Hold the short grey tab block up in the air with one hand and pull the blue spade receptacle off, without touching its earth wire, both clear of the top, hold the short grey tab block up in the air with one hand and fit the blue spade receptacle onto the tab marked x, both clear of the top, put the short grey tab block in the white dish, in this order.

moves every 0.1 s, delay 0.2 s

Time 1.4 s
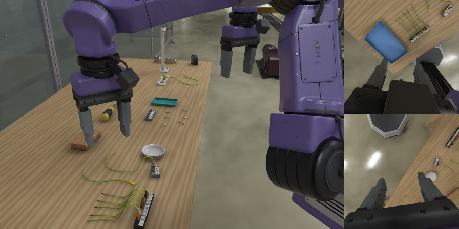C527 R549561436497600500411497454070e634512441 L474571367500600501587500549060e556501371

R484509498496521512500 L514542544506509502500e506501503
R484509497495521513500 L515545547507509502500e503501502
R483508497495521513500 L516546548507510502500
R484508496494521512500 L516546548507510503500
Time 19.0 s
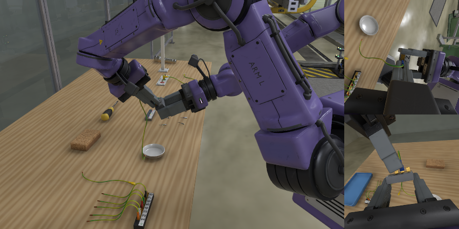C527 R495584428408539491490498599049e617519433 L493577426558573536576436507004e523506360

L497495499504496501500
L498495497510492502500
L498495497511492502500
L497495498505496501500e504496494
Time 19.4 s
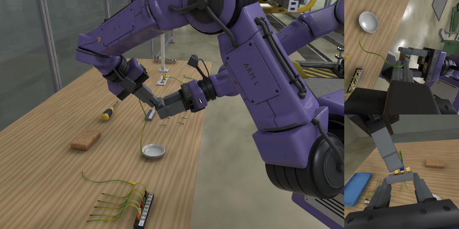C527 R495584428408539491489498599049e617520434 L493578427558573536576436508004e523506360

R503506501 L495495500498502500500e498503505
L495495502492506499500
L495495503491507499500
L496495501497502500500
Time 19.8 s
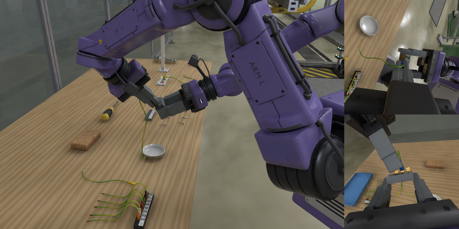C527 R495584428408539491490498599049e617519433 L493577426558573536576436507004e523506360

L497495499505496501500
L498496497510492501500
L501499496510492501500
L500500498504497500500
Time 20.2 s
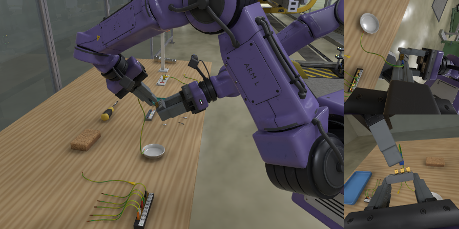C527 R496586428409540491490498599049e617519434 L492576427558573537576436507004e523506360

L500499501497502500500
L499499502495504500500
hold
hold
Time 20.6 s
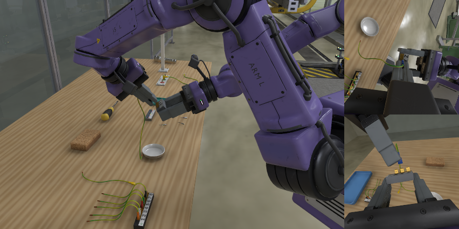C527 R496586428409540491490498599049e617519433 L491576426557573538576436507004e523505359

hold
hold
hold
hold
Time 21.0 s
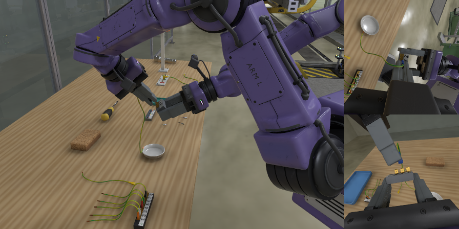C527 R496586428409540491490498599049e617519434 L491576426557573537577436507004e523505359

L501501497
L502502493
L503503491
L503503492
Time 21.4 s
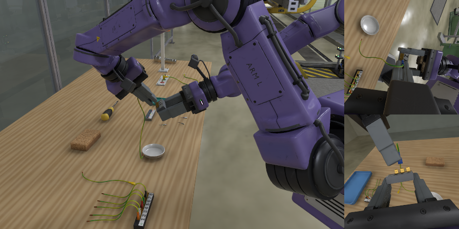C527 R496586428409540491490498599049e617519434 L492576425557573537577436507004e523505359

L503503495
hold
hold
L500501500
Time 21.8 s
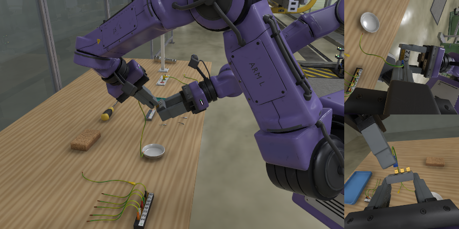C527 R496586428409540491490498599049e617519434 L492577423557573537577436507004e523505358

hold
hold
hold
hold
